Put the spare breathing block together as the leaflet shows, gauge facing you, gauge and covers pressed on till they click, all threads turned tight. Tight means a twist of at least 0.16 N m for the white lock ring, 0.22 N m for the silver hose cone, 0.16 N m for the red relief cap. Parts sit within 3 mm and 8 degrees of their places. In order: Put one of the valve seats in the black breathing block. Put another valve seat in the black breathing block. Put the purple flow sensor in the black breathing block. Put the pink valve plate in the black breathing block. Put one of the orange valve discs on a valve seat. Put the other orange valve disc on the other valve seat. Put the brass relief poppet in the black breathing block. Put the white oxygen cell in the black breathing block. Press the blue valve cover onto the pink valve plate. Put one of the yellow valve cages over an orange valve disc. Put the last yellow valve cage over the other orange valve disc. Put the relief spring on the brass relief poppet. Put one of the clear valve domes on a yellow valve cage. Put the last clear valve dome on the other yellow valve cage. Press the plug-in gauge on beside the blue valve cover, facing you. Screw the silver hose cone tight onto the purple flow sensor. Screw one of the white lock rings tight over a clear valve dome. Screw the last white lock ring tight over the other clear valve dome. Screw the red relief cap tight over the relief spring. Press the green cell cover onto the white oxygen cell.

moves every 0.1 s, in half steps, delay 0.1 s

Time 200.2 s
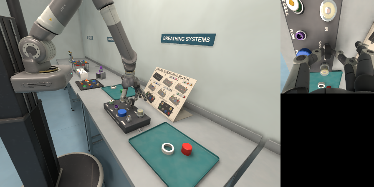C523 R487597447505600503581494558010t500482674i530595676m500516677r470597676e435443432

R500526500
R500528500
hold
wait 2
R500516500
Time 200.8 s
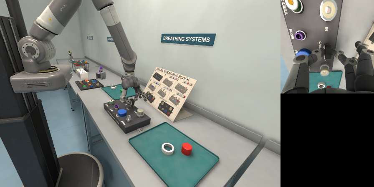C523 R487597447506600503581494558010t500483673i530595676m500516676r470597676e436443432

R499504502
R499498502
R500496500
R500494500
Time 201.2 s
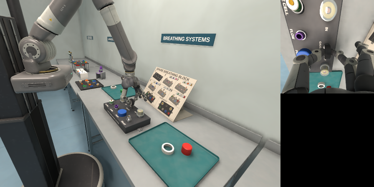C523 R487597447505600503581494558011t500482674i530595676m500516677r470597676e435443431

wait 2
R500500500t500516494m500475489
R500502500t500500499m500499500
Rt500499500m500501500
Rt500498500m500502500
Rt500497500m500503500
